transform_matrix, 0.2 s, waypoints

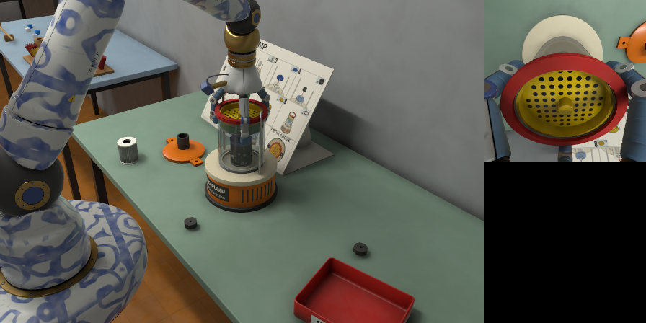R 521 172 187, 2 5 -100, 37 93 5, 111, tips 0 -65 147, 54 31 147, -55 31 147. Base. Camera 85 -644 665, 40 75 -53, 88 -47 0
matrix: -0.927 0.375 0.022 0.521 0.375 0.926 0.046 0.172 -0.003 0.051 -0.999 0.187; gripper: 0.111; thumb: 0.000 -0.065 0.147; index: 0.054 0.031 0.147; middle: -0.055 0.031 0.147
base: 0.000 0.000 0.000

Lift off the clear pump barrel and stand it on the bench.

gripper: 0.096; thumb: 0.000 -0.057 0.147; index: 0.043 0.025 0.147; middle: -0.044 0.025 0.147
